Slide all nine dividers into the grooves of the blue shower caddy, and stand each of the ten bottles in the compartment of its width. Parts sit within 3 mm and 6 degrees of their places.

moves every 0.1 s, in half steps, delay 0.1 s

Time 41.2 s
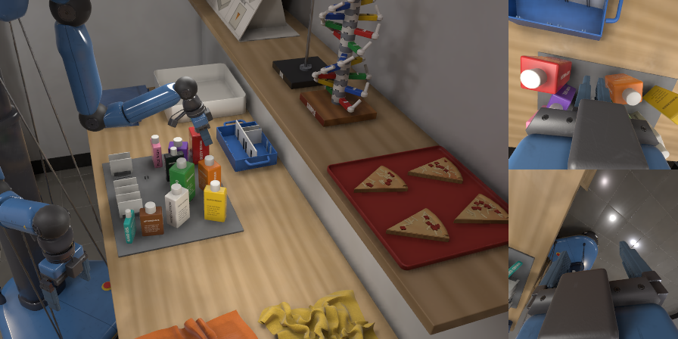C537 R395751460500600500455500411094e337716509 L467748626529595510532500405014e377718615

L410506434
L407508439
L404512445
L403518452
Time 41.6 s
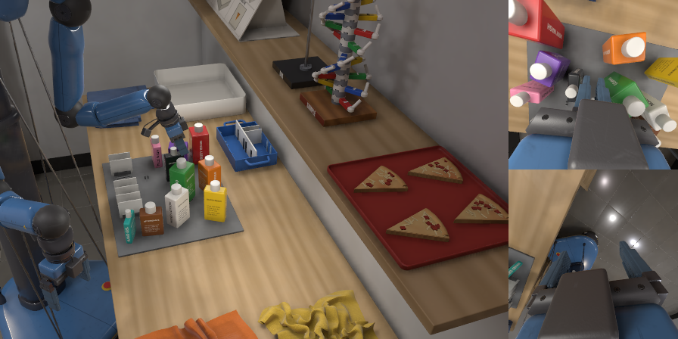C537 R395751460500600500455500411094e337716509 L447750611528595510532500405014e357716617

L401522456
L400522460
L401524466
L404526472498502502500
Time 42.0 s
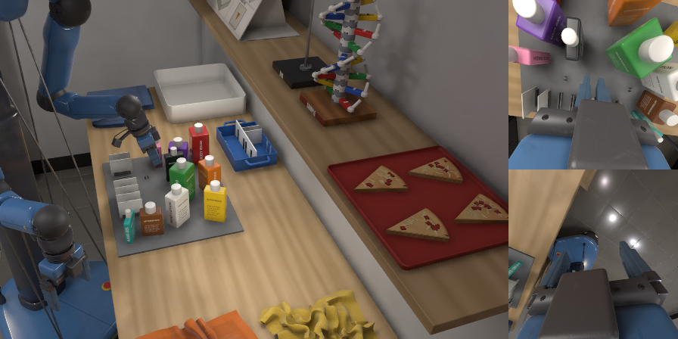C537 R395751460500600500455500411094e337716509 L425754602529595510532500405014e339709631

L413526476
L424526480
L435526487500500500500
L448526491
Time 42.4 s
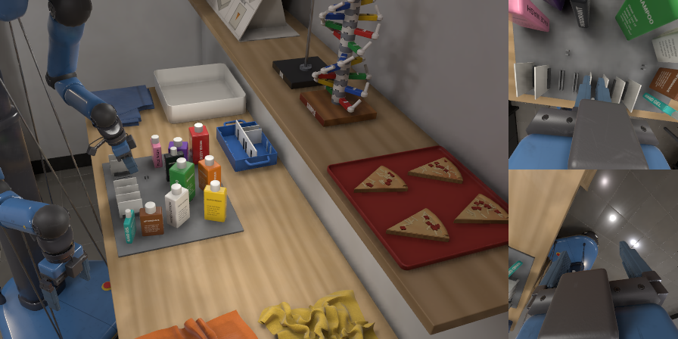C537 R395750460500600500455500411094e337716509 L406759598528595509532500405014e341702654

L466522493
L483518497
L495512497
L500504498
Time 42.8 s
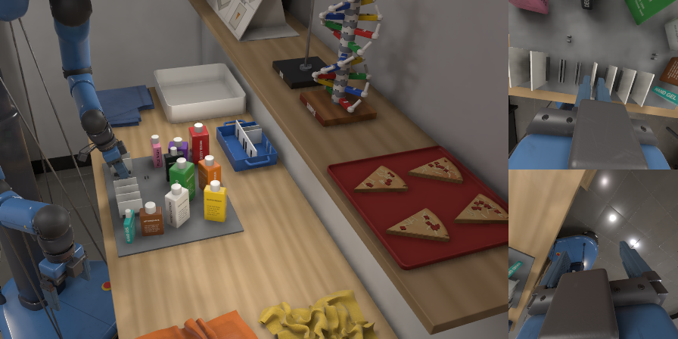C537 R395751460500600500455500411094e337716509 L400764597528595510532500405014e353700664

hold
hold
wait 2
L500514500
L500528500
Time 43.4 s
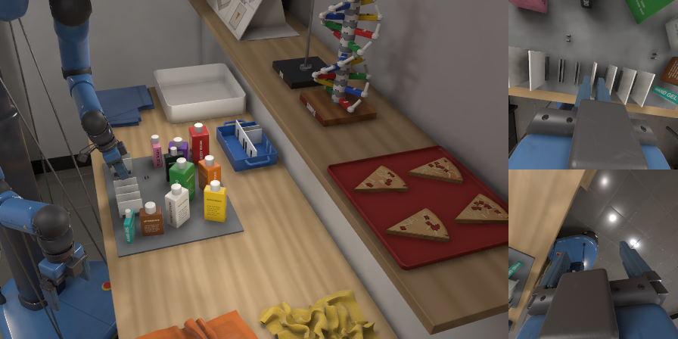C537 R395751460500600500455500411094e337716509 L400764596528596509532500405014e352700664

L500532500
L500530500500500500486
L500518500
L500506500
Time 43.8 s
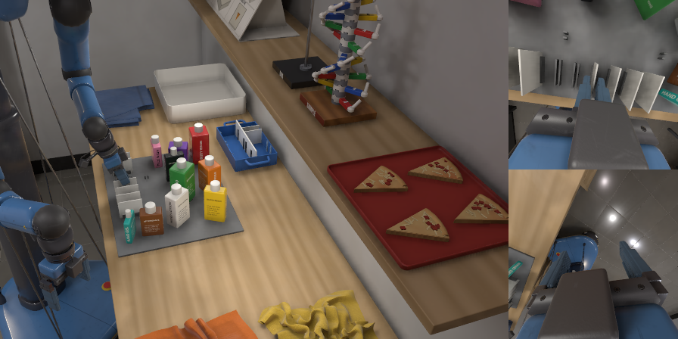C537 R395751460500600500455500411094e337716509 L400771596528596510532500405014e352701663

hold
L500500500
hold
hold
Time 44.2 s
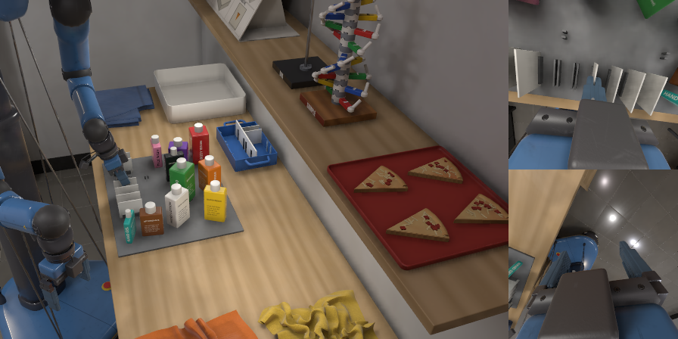C537 R395751460500600500455500411094e337716509 L400772596528596509532500405002e352701663

L500484500
L502470500
L507468503
L517470503
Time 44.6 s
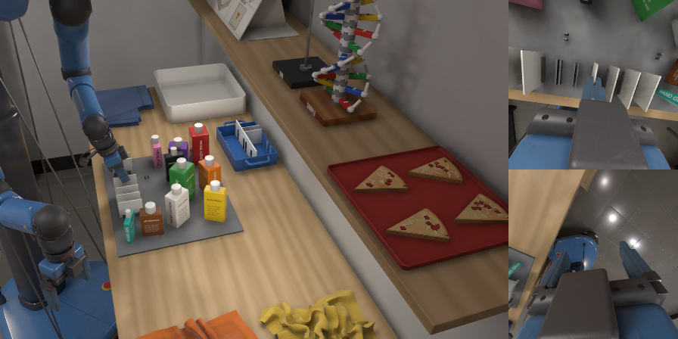C537 R395751460500600500455500411094e337716509 L401768596528596509531500405002e352701663

L538472508
L557472511
L572472516
L582472519
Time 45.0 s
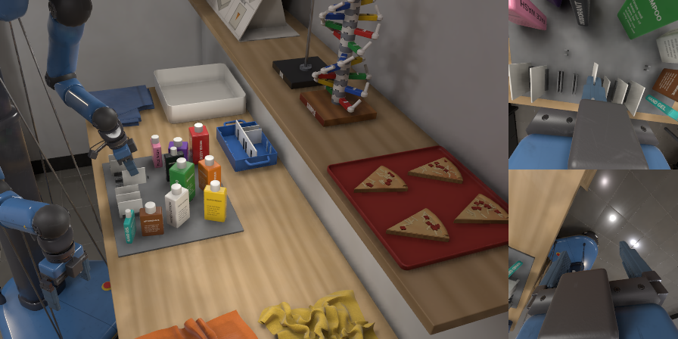C537 R395750460500600500455500411094e337716509 L410761598528596509532500405002e341702654

L589472523
L594472531
L599472536
L600474540
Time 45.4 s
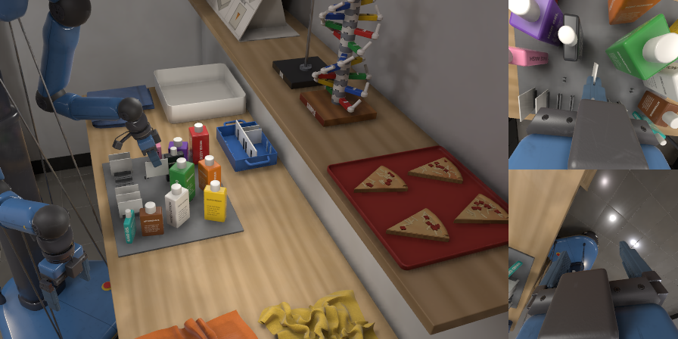C537 R395751460500600500455500411094e337716509 L430755604528596509532500405002e339709630

L599476544
L597480548
L594484553
L591488558500498500500
